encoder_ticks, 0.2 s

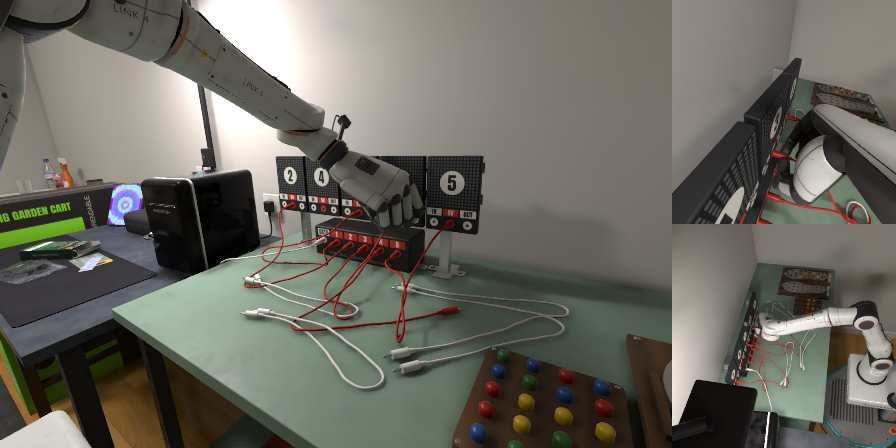R joints -6 19 94 -68 67 111, 737 -87 892, 44 0 -90, 0 -100 -1, 0, tips 25 55 153, 26 80 156, 9 62 97, -14 57 87, -30 57 78. Torso joints 328. Base. Camera 125 -385 1097, 77 58 -28, 59 -81 -6
1978,2266,3114,1274,2813,3314,0,25,55,153,26,80,156,9,62,97,-14,57,87,-30,57,78,328,0,0,2048

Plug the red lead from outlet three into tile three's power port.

1978,2265,3115,1274,2813,3314,0,28,80,139,32,56,140,9,62,93,-14,58,83,-30,58,75,328,0,0,2048
